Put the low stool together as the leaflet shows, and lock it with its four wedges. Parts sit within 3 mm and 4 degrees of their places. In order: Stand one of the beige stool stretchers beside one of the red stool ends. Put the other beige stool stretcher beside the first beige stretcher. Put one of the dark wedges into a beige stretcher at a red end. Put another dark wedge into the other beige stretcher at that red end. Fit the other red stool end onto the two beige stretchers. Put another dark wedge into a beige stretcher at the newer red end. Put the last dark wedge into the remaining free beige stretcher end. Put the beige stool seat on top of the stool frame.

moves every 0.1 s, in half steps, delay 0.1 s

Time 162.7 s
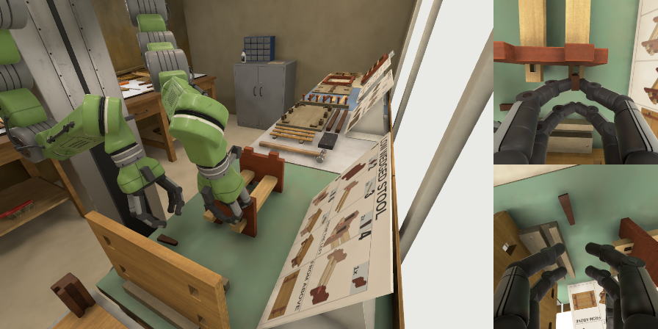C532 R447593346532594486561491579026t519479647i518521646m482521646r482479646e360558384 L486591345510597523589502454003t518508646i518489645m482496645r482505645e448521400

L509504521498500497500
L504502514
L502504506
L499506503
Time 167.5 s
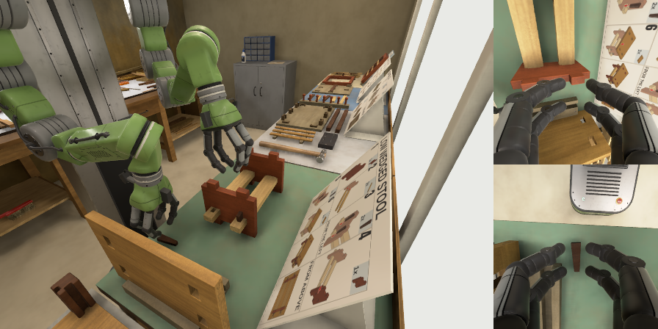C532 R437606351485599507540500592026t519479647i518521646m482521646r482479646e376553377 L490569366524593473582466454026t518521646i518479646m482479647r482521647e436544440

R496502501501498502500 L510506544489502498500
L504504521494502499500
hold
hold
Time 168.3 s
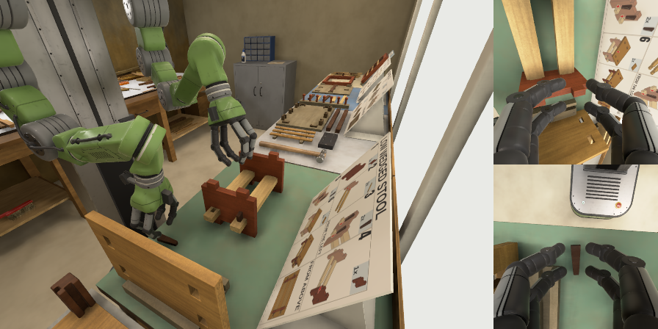C532 R437606351484599507539499592026t519479647i518521646m482521646r482479646e376553377 L491569371524591468581463455026t518521646i518479646m482479647r482521647e434547446

R497498502
hold
hold
hold
R497514502
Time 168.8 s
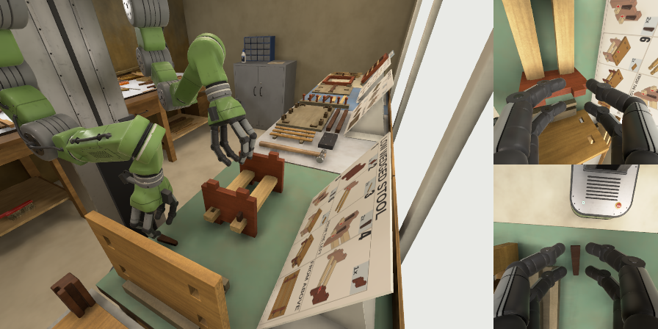C532 R437606352484599507539499592026t519479647i518521646m482521646r482479646e376553377 L491570371524592468581463455026t518521646i518479646m482479647r482521647e434547446

R495532503498502501500
R493540504
R493538504
R494532502
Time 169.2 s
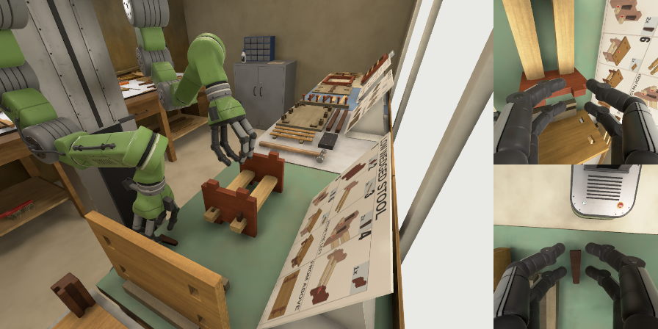C532 R436614352483598507540500592026t519479647i518521646m482521646r482479646e375556377 L491570371524592468581463455026t518521646i518479646m482479647r482521647e434547446

R494524502
R497512502
hold
hold
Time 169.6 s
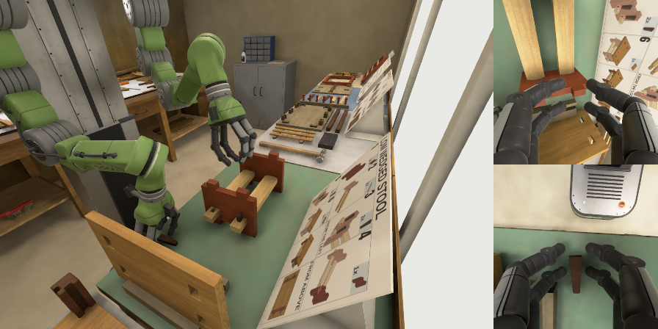C532 R435617352484598507540500592026t519479647i518521646m482521646r482479646e374557377 L491569371524591468581463455026t518521646i518479646m482479647r482521647e434547446

Rt500506499i500496500m500496500r500504500
hold
Rt500505500i500496500r500504500
Rt500504500i500496500m500496500r500504500
Rt500504500i500496500m500496500r500504500
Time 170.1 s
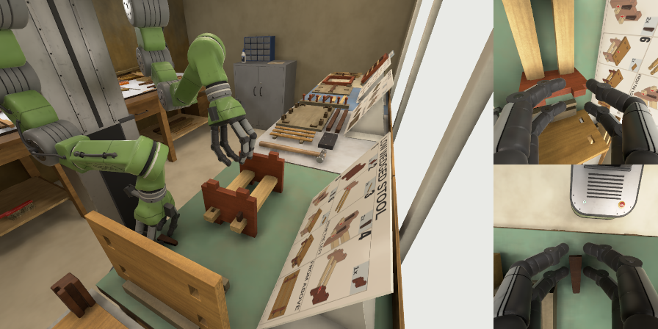C532 R435617352484598507540500592017t519485646i518517646m482518646r482482646e374557378 L491570371524592468581463455026t518521646i518479646m482479647r482521647e434547446

Rt500504500i500496500m500496500r500504500
Rt500504500i500496500m500496500r500504500
Rt500504500i500496500m500501500r500499500
Rt500504500i500496500m500501500r500499500
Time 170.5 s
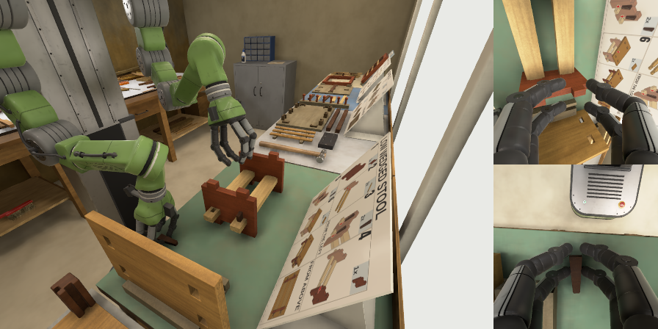C532 R435617352484599507540500592006t519490646i518512646m482515647r482485647e374557378 L491569371524592468581463455026t518521646i518479646m482479647r482521647e434547446

Rt500504500i500496500
Rt500504500i500496500
Ri500495500
Rt500501500i500499500m500499500r500501500
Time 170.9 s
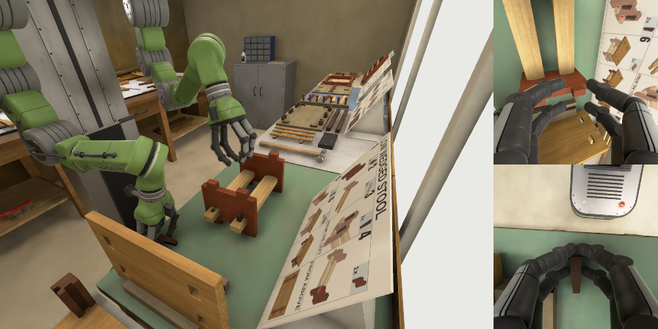C532 R435617352484598507540500592000t519495647i518508647m482515646r482485646e374557378 L491569371524592468581463455026t518521646i518479646m482479647r482521647e434547446

Rt500503499i500495498m500495499r500505499
R501500509t500503498
R508498519t500504498i500494497r500505498
R513498527
R514498529i500495498
